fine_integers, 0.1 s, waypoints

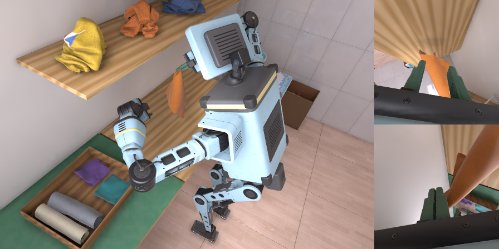R 449 -69 393, 67 34 -66, -70 0 -72, 2. L 462 190 279, 11 -78 -61, 82 -27 50, 41. Base. Camera -134 970 1149, 31 -65 -69, -85 -51 10
44906,-6923,39298,-17604,15137,-4038,177,46194,18983,27936,19642,11126,-4016,4105,0,0,0

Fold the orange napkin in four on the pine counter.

44828,-6884,39226,-17580,15103,-3923,0,46111,18902,27057,18590,11539,-5284,4105,0,-25,0
